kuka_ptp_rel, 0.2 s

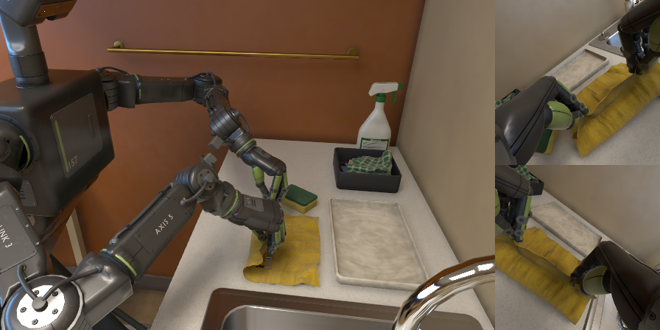R joints 62 39 -65 113 38 -69 60, 531 -78 986, 15 20 -97, 96 19 19, 0, tips 13 40 125, 17 51 125, 4 49 125, -13 47 121, -28 49 109. L joints 81 41 -88 113 40 -59 74, 529 65 986, 15 -21 -96, -96 21 -20, 0, tips 14 -44 124, 26 -46 124, 4 -51 126, -13 -47 122, -28 -49 109. Torso joints 442. Base. Camera 568 -702 1483, -12 88 -46, 99 13 0

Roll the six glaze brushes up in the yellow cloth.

R: PTP_REL {A1 0.38, A2 -0.53, A3 -0.05, A4 -1.74, A5 1.64, A6 0.03, A7 -1.10}
L: PTP_REL {A1 0.31, A2 -0.59, A3 -0.12, A4 -1.87, A5 2.40, A6 0.45, A7 -1.57}
